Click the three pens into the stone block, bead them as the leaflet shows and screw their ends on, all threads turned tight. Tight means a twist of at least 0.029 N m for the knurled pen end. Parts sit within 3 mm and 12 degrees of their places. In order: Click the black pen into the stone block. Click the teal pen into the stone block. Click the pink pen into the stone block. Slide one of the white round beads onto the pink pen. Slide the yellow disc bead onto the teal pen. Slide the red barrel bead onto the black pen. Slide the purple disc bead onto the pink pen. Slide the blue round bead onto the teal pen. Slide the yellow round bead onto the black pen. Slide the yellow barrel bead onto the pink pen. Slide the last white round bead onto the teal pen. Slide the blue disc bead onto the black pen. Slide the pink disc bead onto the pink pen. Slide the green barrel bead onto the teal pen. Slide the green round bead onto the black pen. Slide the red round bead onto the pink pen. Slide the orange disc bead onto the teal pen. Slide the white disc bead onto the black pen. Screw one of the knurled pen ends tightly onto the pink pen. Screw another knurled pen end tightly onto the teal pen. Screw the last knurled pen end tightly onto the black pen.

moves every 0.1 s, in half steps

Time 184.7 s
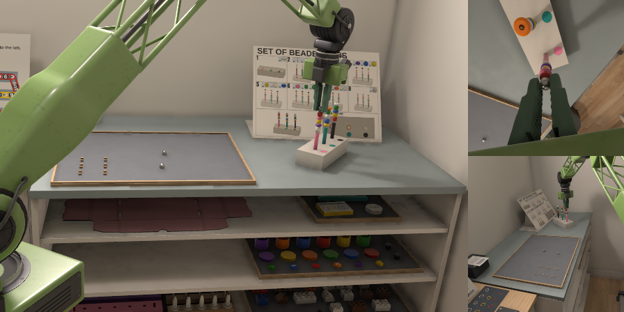C521 R569613627500600500575500434012e495503551

R501500502500584500500
R500500503500582500500
R500500503500582500500
R501500502500584500500
R501500502500584500500
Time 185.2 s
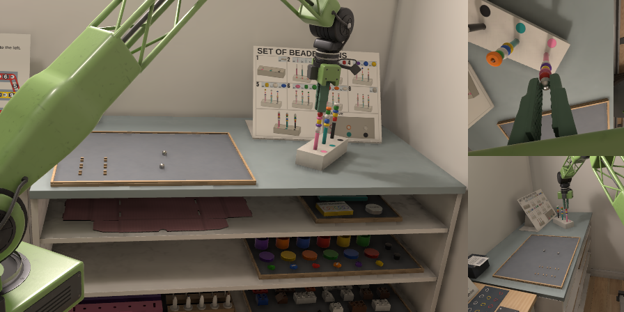C521 R569613627500600500508500400012e495504551

R501500502500584500500
R501500502500582500500
R501500502502582499500
R501500502502584499500
R501500502500584500500
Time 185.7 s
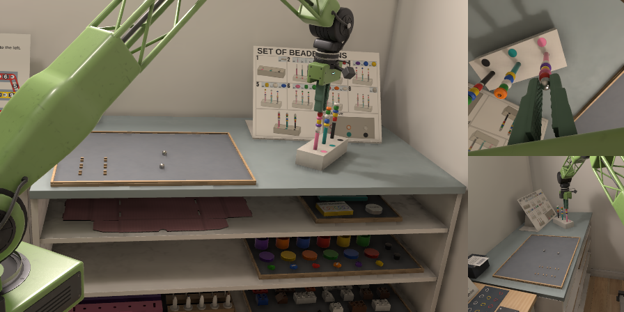C521 R569613627500600500436500423012e495504551

R501500502500584500500
R501500502500582500500
R501500502502582499500
R503500500502584499500
R500500500500584500500
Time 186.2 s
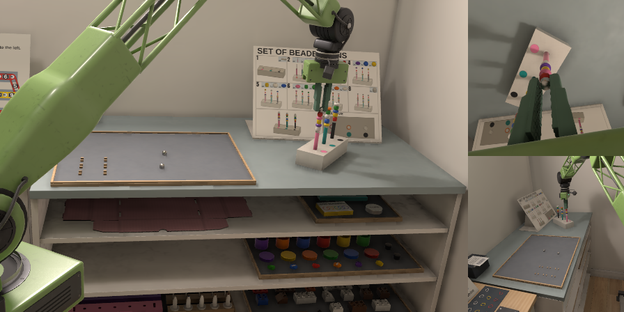C521 R569613627500600500401500489012e495504551

R500500500501582502500
R501500502500582500500
R502500499500582500500
R500500500500560500500
hold
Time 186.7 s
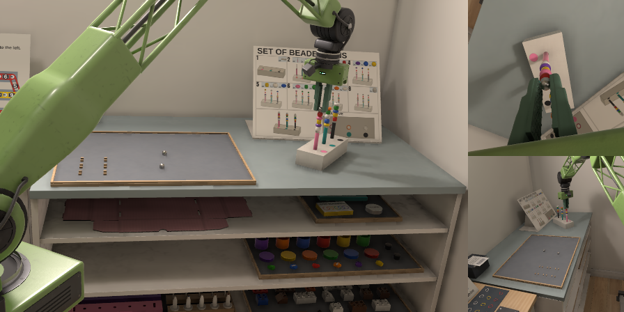C521 R569613627500600500414500551012e495504551

hold
R500500500500500500500
hold
R500500500500500500508
hold
hold
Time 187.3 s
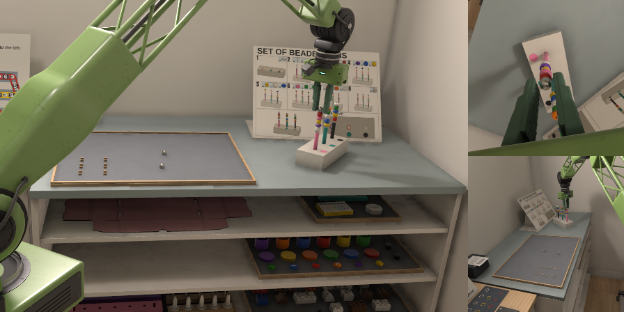C521 R569613627500600500414500551020e495504551

hold
hold
R500500500500476500500
R500500500500442500500
R500500500500422500500
R498500501500418500500
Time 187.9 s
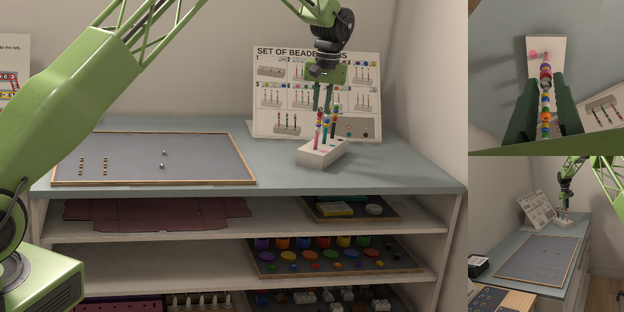C521 R569613627500600500402500519020e495504551

R498500501500416500500
R500500500500416500500
R500500500500418500500
R500500500500418500500
R500500500500416500500
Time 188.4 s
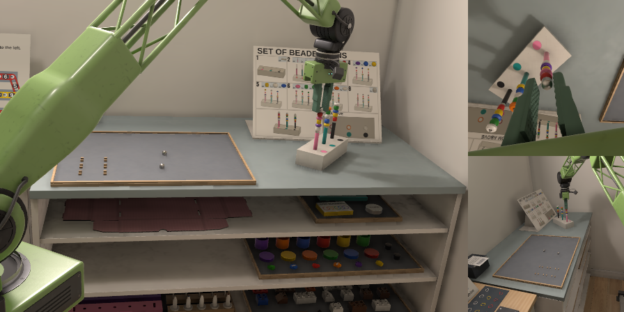C521 R569613628500600500416500445020e495504551

R499500498500416500500
R499500498500418500500
R500500500500418500500
R500500500500416500500
R500500500500416500500
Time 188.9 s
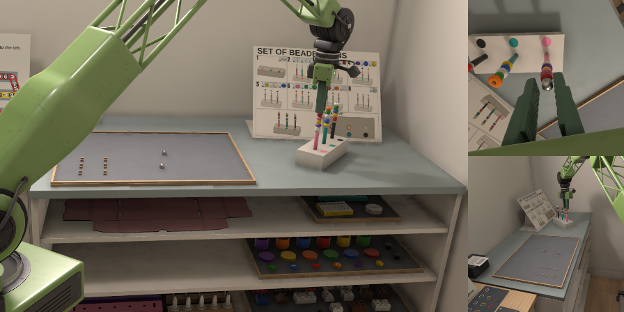C521 R569613627500600500478500402020e495504551

R499500498500418500500
R500500500500418500500
R500500500500418500500
R502500499500416500500
R502500499500416500500
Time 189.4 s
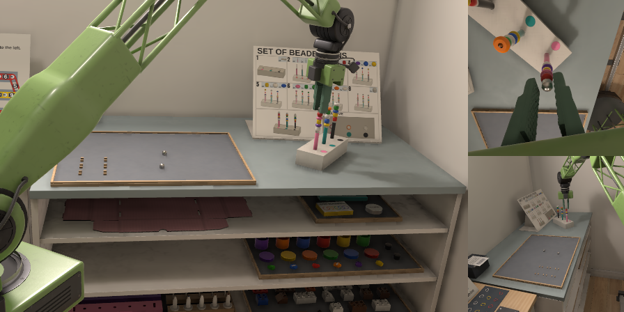C521 R569613627500600500552500415020e495504551

R500500500500418500500
R500500500500418500500
R500500500500416500500
R502500499500416500500
R500500500500418500500
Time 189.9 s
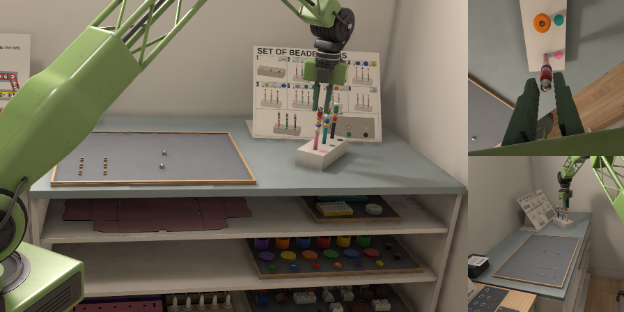C521 R569613627500600500595500468020e495504551

R500500500500418500500
R500500500500416500500
R500500500500416500500
R500500500500418500500
R500500500502418499500
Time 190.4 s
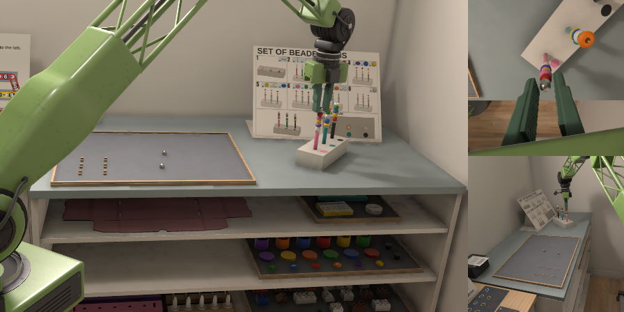C521 R569613627500600500587500549020e495504551

R503500500502418499500
R503500500500416500500
R500500500499416498500
R498500501499418498500
R498498501500418500500
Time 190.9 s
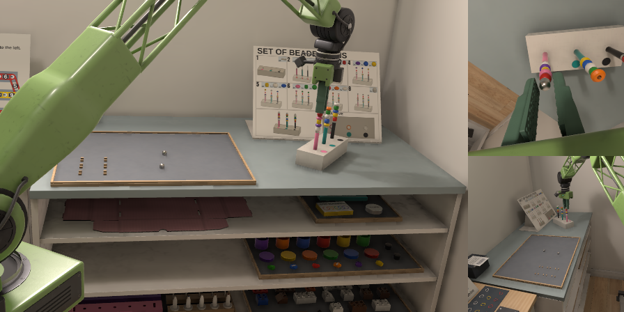C521 R569612627500600500528500596020e495504551

R501502502500416500500
R500500500500416500500
R500500500500418500500
R500500500500422500500
R500500500500448500500
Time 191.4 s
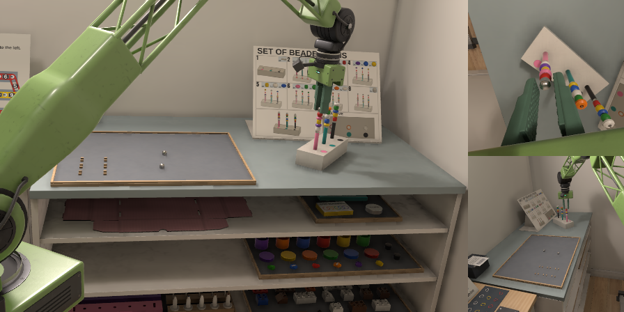C521 R569613627500600500454500589020e495504551

hold
R500500500500496500500
R500500500
hold
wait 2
R500500500500500500489
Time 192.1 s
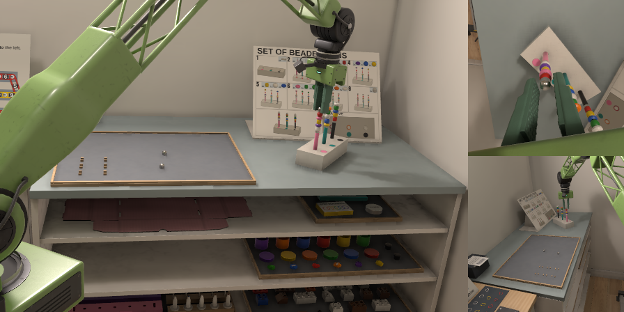C521 R569613627500600500446500584020e495504551

hold
hold
hold
R500500500500516500500
R500500500500548500500
